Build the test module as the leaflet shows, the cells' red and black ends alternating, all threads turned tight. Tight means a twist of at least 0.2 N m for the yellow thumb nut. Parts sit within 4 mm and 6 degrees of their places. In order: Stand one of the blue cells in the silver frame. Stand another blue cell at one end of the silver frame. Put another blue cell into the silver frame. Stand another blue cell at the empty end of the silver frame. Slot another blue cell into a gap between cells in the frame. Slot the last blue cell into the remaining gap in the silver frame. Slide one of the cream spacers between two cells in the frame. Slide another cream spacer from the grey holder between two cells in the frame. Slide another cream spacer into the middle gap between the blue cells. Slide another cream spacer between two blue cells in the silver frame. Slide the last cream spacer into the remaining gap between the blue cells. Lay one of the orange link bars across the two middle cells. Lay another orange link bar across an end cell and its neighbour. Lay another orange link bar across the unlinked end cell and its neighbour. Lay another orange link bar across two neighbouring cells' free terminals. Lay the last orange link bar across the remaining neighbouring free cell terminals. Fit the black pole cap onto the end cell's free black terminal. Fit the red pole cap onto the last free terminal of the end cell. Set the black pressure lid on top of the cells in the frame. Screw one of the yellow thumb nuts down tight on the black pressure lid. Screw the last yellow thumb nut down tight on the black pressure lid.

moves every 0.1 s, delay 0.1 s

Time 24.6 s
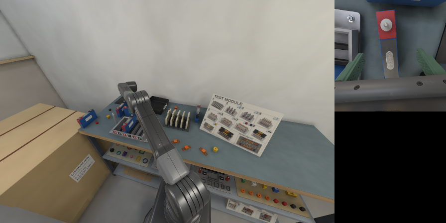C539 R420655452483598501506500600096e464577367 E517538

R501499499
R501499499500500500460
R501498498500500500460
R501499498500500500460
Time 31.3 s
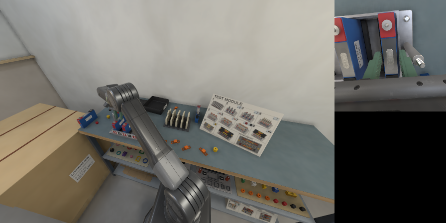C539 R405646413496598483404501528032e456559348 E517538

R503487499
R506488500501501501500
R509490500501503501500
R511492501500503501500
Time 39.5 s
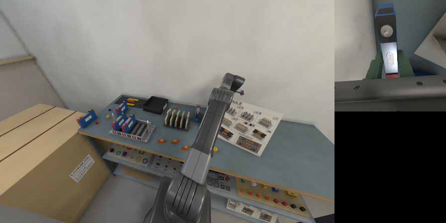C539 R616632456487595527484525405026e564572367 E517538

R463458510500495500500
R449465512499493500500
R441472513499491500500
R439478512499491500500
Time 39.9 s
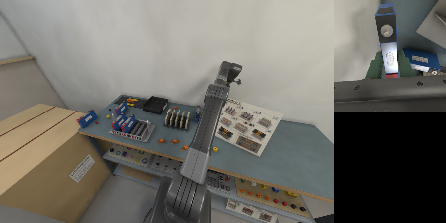C539 R599616461485596524492524403026e554566369 E517538

R438482511499491500500
R437484510499490500500
R437486508499490500500
R437488506499490500500
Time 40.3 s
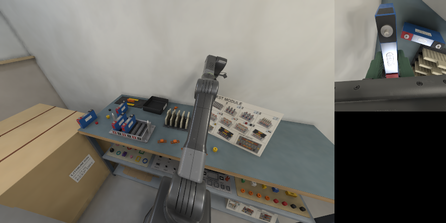C539 R572610466482596520507521403026e541561370 E517538

R437489504499489500500
R436490503498488500500
R436492501498488500500
R436494499498488500500
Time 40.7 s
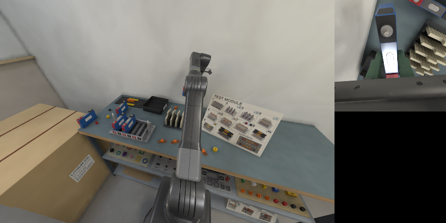C539 R545606468479597513523518404026e527558371 E517538

R437493495499488500500
R437494493499487500500
R438495489498487499500
R438497486498486499500
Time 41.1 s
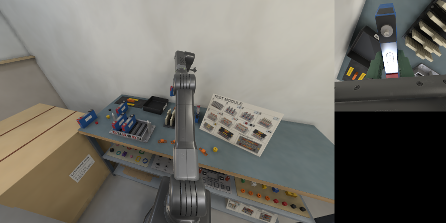C539 R517605466478597506541515410026e514556370 E517538

R439497482498486499500
R441498478498486499500
R443499474498485499500
R445500469498484499500
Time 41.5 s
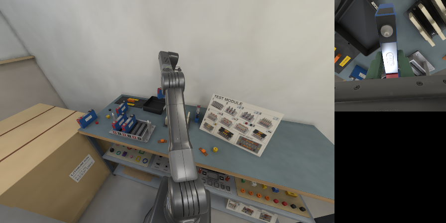C539 R490606458480598498560511421026e501551364 E517538

R448502464498484499500
R451503460498484498500
R455503455498484498500
R459504452498484498500
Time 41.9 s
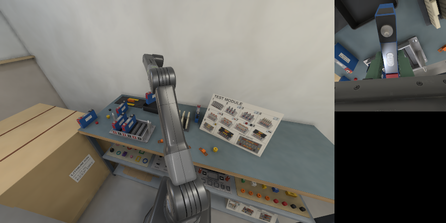C539 R468608442485598491578506438026e491543354 E517538

R464506448498485498500
R468508446499485498500
R472509444499485498500
R477511444498486498500
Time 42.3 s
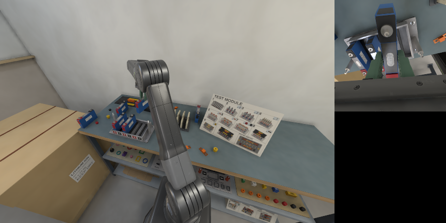C539 R452613420491599486590503457026e485533340 E517538

R483514452499489499500
R489519463499492499500
R495527479
R499534493
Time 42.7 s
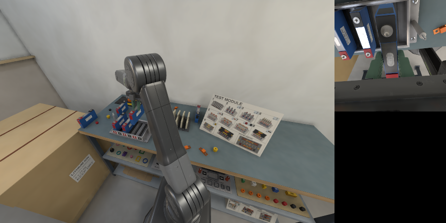C539 R445622402495599484596500472026e483530333 E517538

R501534500500500500500
R502528500
R502514498
R501501498
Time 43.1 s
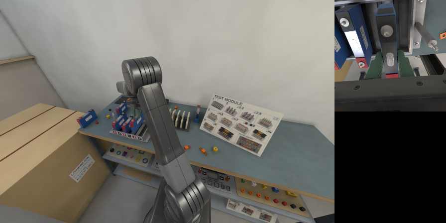C539 R445637401496599484596500472026e480533336 E517538

hold
hold
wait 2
R502497499
R503497498
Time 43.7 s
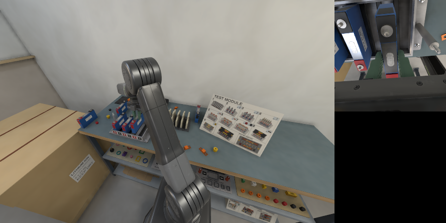C539 R445637401495599484596500472026e480533336 E517538

hold
hold
hold
R501500500
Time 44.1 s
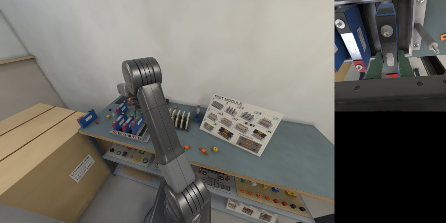C539 R446637401495599484596500472026e481533336 E517538

R501504500500499500500
R501506499
R500506499
R500506499
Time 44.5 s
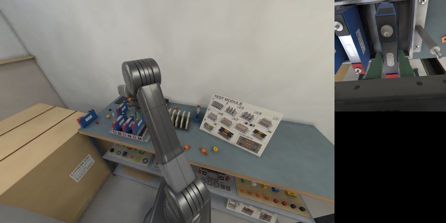C539 R446641401496599484596500473026e480534338 E517538

R501508499
R501510498
R501512499
R501511499
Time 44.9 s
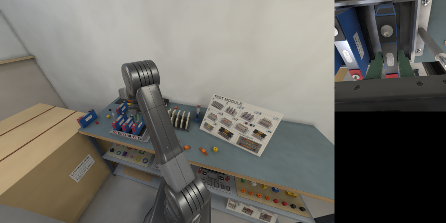C539 R446646401496599484596500473026e478536340 E517538

R501508499
R501503498
hold
hold
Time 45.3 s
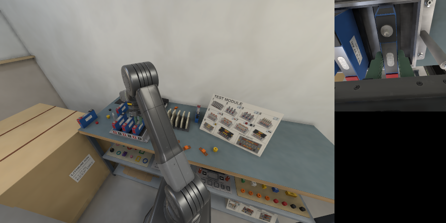C539 R446649401496599484596500473026e477537341 E517538

hold
R501500499500500500510
R501500499500500500506
hold
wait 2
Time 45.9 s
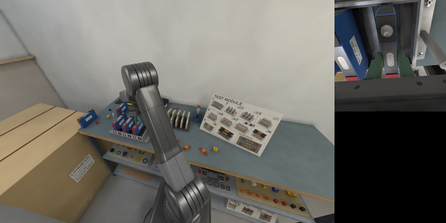C539 R446649402496599484596499473032e477537341 E517538

hold
R500493499
R500482499
R505473500
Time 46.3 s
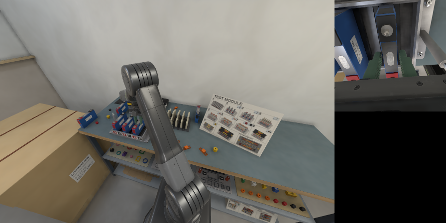C539 R446646401496599483596499473032e478536340 E517538

R514470502
R528473508501500500512
R543479513502500500500
R554487516502500500500
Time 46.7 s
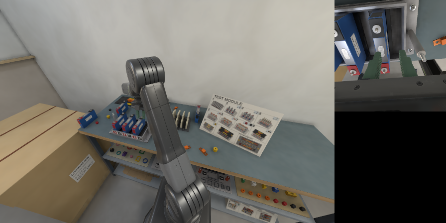C539 R457635405496599485596500473038e486531337 E517538

R558493517502500499500
R558496518502500499500
R558498518503500499500
R559500518503500499500
